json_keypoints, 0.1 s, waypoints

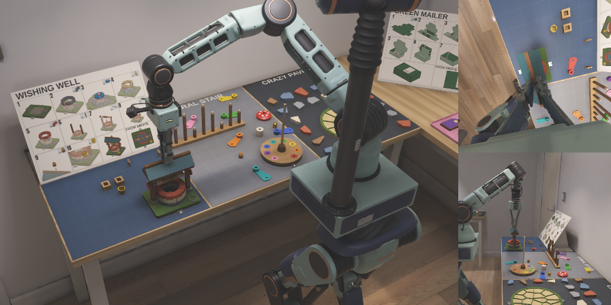R 329 440 978, 0 -1 -100, 100 1 0, 8. Base. Camera -831 871 1957, 69 -38 -62, -48 -88 0
{"arm": {"points": [329.8, 440.7, 1097.8, 315.5, 439.4, 977.8, 343.4, 439.6, 977.8]}, "base": [0.0, 0.0, 0.000]}

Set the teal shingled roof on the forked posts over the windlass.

{"arm": {"points": [329.8, 440.8, 1092.2, 319.4, 439.6, 972.3, 339.6, 439.7, 972.2]}, "base": [0.2, -0.1, 0.000]}
